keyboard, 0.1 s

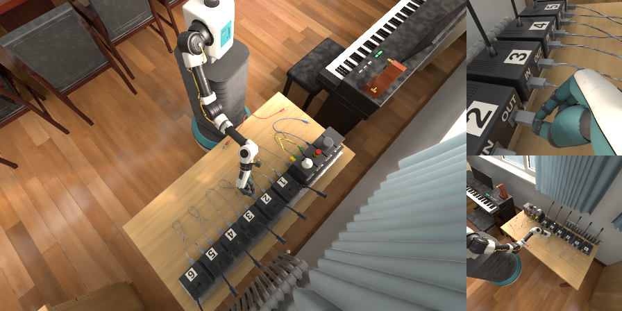R 93 1150 216, 49 71 -51, -72 0 -69, 0, tips 15 39 125, 16 55 126, 6 43 70, -10 40 62, -21 39 56. Base. Camera 1199, 0 94 35, 100 0 0

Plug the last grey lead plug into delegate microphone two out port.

> d2 s2 e1 thumb 0 -1 0 middle 0 0 -2 ring 0 0 -2 little -1 0 -2
